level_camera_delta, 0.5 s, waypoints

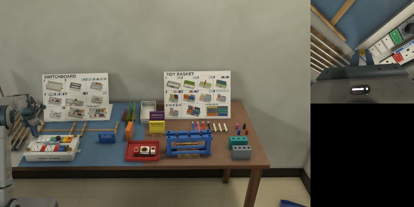R -703 992 1258, 0 100 0, 81 0 -59, 18. Base. Camera 1064, -1 54 84, 100 2 0

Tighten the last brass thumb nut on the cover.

R500500500501628500482 B500500500
